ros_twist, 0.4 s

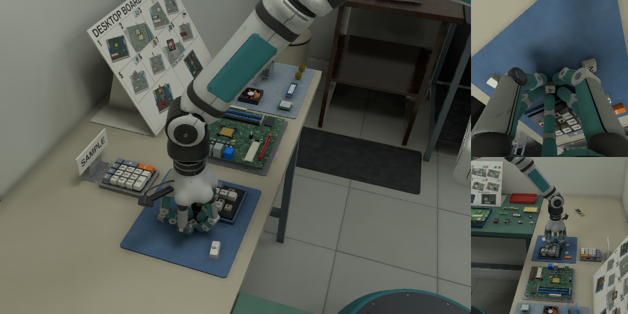R 586 300 19, -1 0 -100, 26 -97 0, 25, tips 0 -20 146, 20 -7 146, 12 17 146, -12 16 146, -20 -6 146. Camera 206 845 749, 36 -68 -64, -87 -49 3

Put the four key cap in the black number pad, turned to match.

twist: {linear: {x: 0.000, y: -0.004, z: -0.001}, angular: {x: 0.00, y: 0.00, z: 0.00}}
gripper: {position: 0.014}
thumb: {thumb_x: 0.000, thumb_y: 0.010, thumb_z: 0.001}
index: {index_x: -0.011, index_y: 0.004, index_z: 0.002}
middle: {middle_x: -0.005, middle_y: -0.007, middle_z: 0.002}
ring: {ring_x: 0.005, ring_y: -0.007, ring_z: 0.002}
little: {little_x: 0.013, little_y: 0.004, little_z: 0.003}
